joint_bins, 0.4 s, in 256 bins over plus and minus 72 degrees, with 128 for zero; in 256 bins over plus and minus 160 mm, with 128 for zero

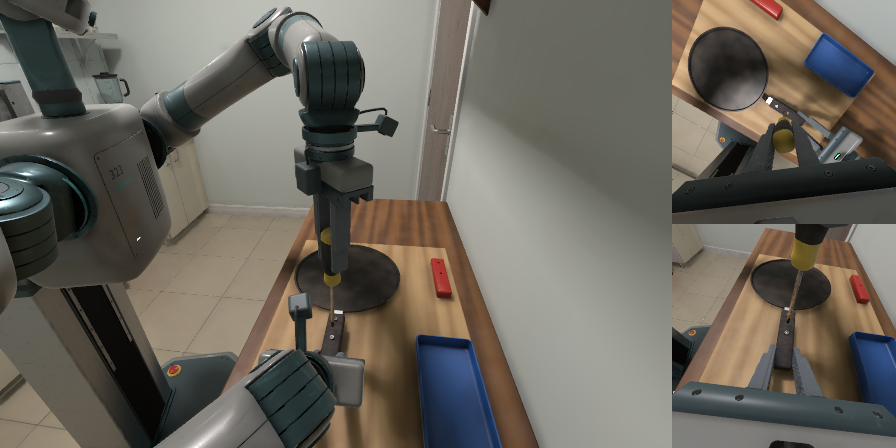R joints 73 82 -86 125 -69 44 -46, 473 -277 50, 19 68 -71, 96 -26 0, 29. L joints 120 -13 -102 77 124 -80 110, 491 -222 219, -1 1 -100, 44 -90 -1, 29. Torso joints 606. Base. Camera 455 -623 505, 9 87 -49, 99 -12 -2

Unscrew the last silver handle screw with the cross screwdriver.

128 128 128 128 128 128 128 1 121 127 138 126 118 119 59 0 127 128 128 128
